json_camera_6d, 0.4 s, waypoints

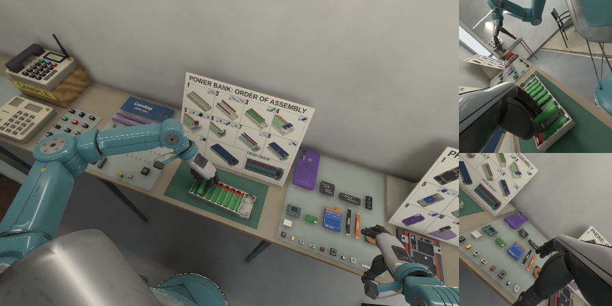R 351 261 579, -5 51 86, 33 -80 50, 96, tips 15 -12 123, 21 106 124, 4 106 125. L -86 100 778, -7 55 84, -92 -36 17, 13, tips 16 -32 124, 22 -61 125, 5 -61 125. Base. Camera 1620, 5 -52 -86
{"right": {"position": [0.351, 0.261, 0.579], "rotation": [-0.943, -0.306, 0.132, 0.330, -0.801, 0.500], "gripper": 0.096, "thumb": [0.015, -0.012, 0.123], "index": [0.021, 0.106, 0.124], "middle": [0.004, 0.106, 0.125]}, "left": {"position": [-0.086, 0.100, 0.778], "rotation": [-0.394, 0.755, -0.524, -0.917, -0.364, 0.166], "gripper": 0.013, "thumb": [0.016, -0.032, 0.124], "index": [0.022, -0.061, 0.125], "middle": [0.005, -0.061, 0.125]}, "base": [0.000, 0.000, 0.000]}

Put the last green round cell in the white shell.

{"right": {"position": [0.351, 0.261, 0.580], "rotation": [-0.943, -0.306, 0.132, 0.330, -0.800, 0.502], "gripper": 0.096, "thumb": [0.015, -0.012, 0.123], "index": [0.021, 0.106, 0.124], "middle": [0.004, 0.106, 0.125]}, "left": {"position": [-0.086, 0.100, 0.778], "rotation": [-0.396, 0.774, -0.493, -0.917, -0.363, 0.167], "gripper": 0.017, "thumb": [0.016, -0.030, 0.125], "index": [0.022, -0.063, 0.125], "middle": [0.005, -0.062, 0.125]}, "base": [0.000, 0.001, 0.000]}
